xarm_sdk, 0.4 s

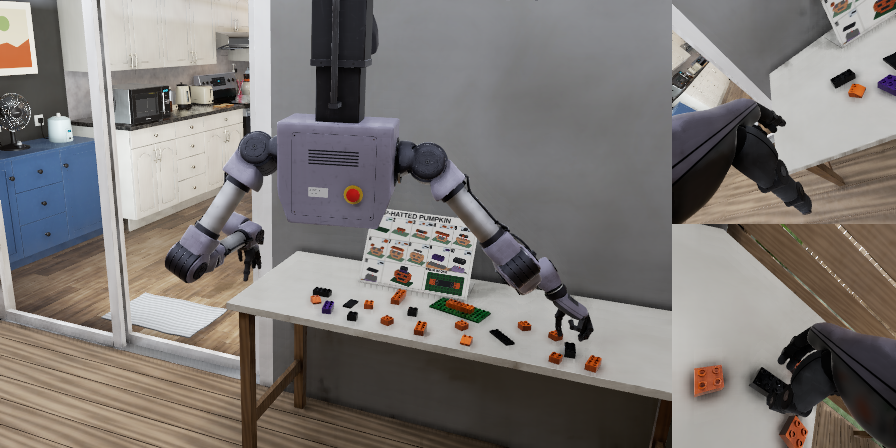R 275 -684 61, 0 0 -100, -12 -99 0, 44, tips 16 17 124, 23 76 126, 5 76 125, -11 41 66, -27 37 59. L 330 349 147, 0 0 -100, -100 0 0, 96, tips 15 12 123, 26 -105 124, 5 -106 125, -16 -106 122, -40 -102 103. Base. Camera -1531 -265 929, 94 17 -30, 18 -98 2
right.set_servo_cartesian([274.9, -684.4, 61.5, -179.7, 0.0, -6.6])
right.set_gripper_position(387)
right.move_thumb(15.5, 17.4, 124.4)
right.move_index(23.1, 76.2, 125.7)
right.move_middle(5.0, 76.0, 125.1)
right.move_ring(-11.4, 40.6, 65.8)
right.move_little(-27.0, 37.4, 59.3)
left.set_servo_cartesian([330.1, 349.3, 147.2, -180.0, 0.0, -89.9])
left.set_gripper_position(850)
left.move_thumb(15.0, 12.0, 123.1)
left.move_index(25.9, -105.4, 124.4)
left.move_middle(5.0, -106.2, 125.3)
left.move_ring(-16.1, -106.4, 121.7)
left.move_little(-39.7, -102.0, 103.2)
base.move(0.0, 0.0, 0.0)

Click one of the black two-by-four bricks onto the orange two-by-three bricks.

right.set_servo_cartesian([270.7, -689.0, 61.2, -179.7, 0.0, -7.9])
right.set_gripper_position(386)
right.move_thumb(15.4, 17.5, 124.4)
right.move_index(23.4, 76.2, 125.7)
right.move_middle(5.0, 75.9, 125.9)
right.move_ring(-11.5, 40.5, 65.9)
right.move_little(-27.2, 37.3, 59.3)
left.set_servo_cartesian([330.1, 349.7, 147.3, -180.0, 0.1, -89.9])
